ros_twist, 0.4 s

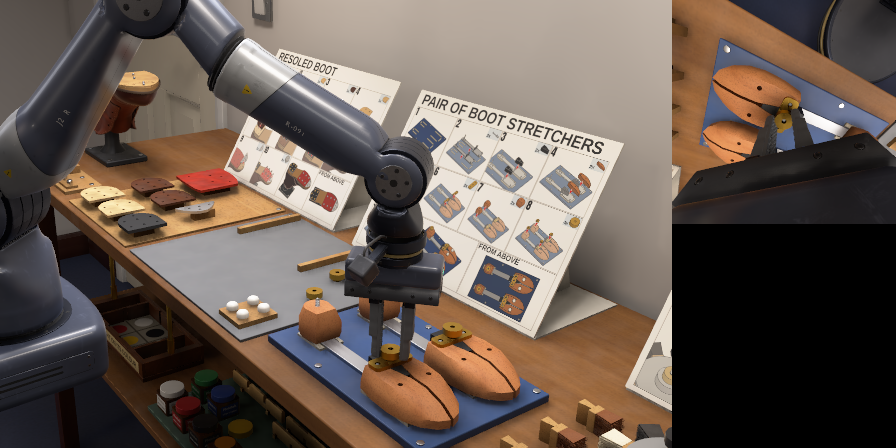R 383 -415 65, 1 1 -100, -63 78 1, 23. Base. Camera -248 -1079 577, 59 72 -36, 78 -63 2

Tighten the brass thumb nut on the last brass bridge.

twist: {linear: {x: 0.002, y: 0.002, z: -0.001}, angular: {x: 0.00, y: 0.00, z: -2.10}}
gripper: {position: 0.000}
cmd_vel: {linear: {x: 0.000, y: 0.000}, angular: {z: 0.000}}
